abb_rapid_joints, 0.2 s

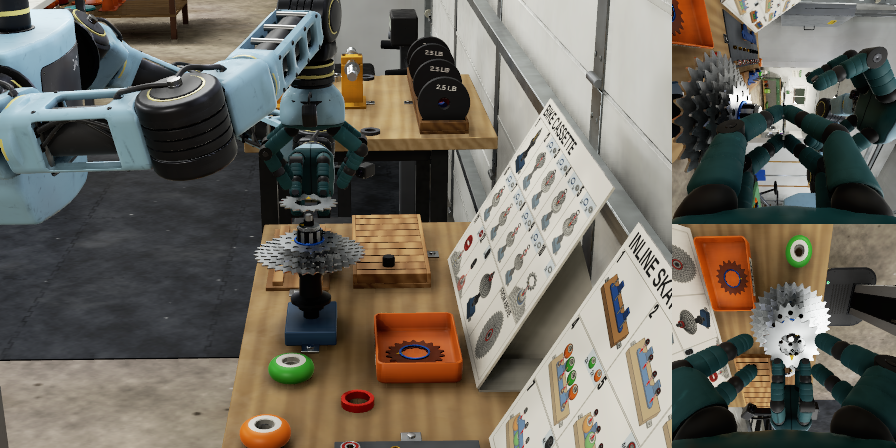R joints 95 26 -80 97 -84 102 72, 453 -59 217, 1 0 -100, -100 0 -1, 57, tips 18 -37 120, 19 37 119, -19 37 120, -19 -37 119. L joints 49 47 -67 104 -25 38 -94, 444 -22 187, 0 -100 0, 1 0 100, 0, tips 19 5 130, 19 -6 130, -19 -5 131, -19 6 130. Torso joints 705. Base. Camera 502 -1459 682, -1 94 -35, 100 1 -2
T_ROB_R: MoveAbsJ [95.3,26.1,-79.6,96.5,-84.5,101.9,71.6], vmax, fine, tool0;
T_ROB_R: g_MoveTo 57.3;
T_ROB_R: Set_thumb [18.4,-36.6,119.6];
T_ROB_R: Set_index [18.6,36.9,119.3];
T_ROB_R: Set_middle [-18.6,36.7,119.6];
T_ROB_R: Set_ring [-18.6,-36.8,119.4];
T_ROB_L: MoveAbsJ [48.7,47.3,-67.2,103.6,-25.0,38.4,-93.9], vmax, fine, tool0;
T_ROB_L: g_MoveTo 0.0;
T_ROB_L: Set_thumb [18.8,5.1,129.7];
T_ROB_L: Set_index [18.6,-6.0,130.3];
T_ROB_L: Set_middle [-18.6,-5.4,130.7];
T_ROB_L: Set_ring [-18.6,5.7,129.9];
Set_torso [705.1];
Set_base [0.0,0.0,0.0];

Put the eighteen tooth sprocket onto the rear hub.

T_ROB_R: MoveAbsJ [94.5,25.9,-79.7,98.2,-84.1,101.4,73.2], vmax, fine, tool0;
T_ROB_R: g_MoveTo 57.4;
T_ROB_R: Set_index [18.6,36.9,119.2];
T_ROB_R: Set_middle [-18.6,36.8,119.5];
T_ROB_R: Set_ring [-18.6,-36.8,119.3];
T_ROB_L: MoveAbsJ [48.7,47.3,-67.3,103.6,-25.1,38.4,-94.0], vmax, fine, tool0;
T_ROB_L: Set_thumb [18.8,-16.9,115.7];
T_ROB_L: Set_index [18.6,28.6,104.0];
T_ROB_L: Set_middle [-18.6,30.6,100.7];
T_ROB_L: Set_ring [-18.6,-27.3,104.9];
